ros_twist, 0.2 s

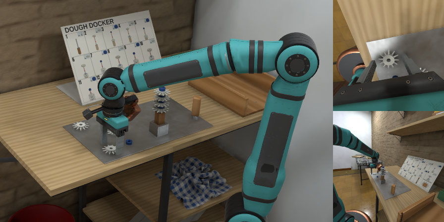R 400 326 846, 0 0 -100, 100 5 0, 73. Camera -871 1191 1820, 67 -57 -48, -61 -79 8

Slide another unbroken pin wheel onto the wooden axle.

twist: {linear: {x: 0.002, y: -0.001, z: -0.020}, angular: {x: 0.00, y: 0.00, z: 0.00}}
gripper: {position: 0.073}
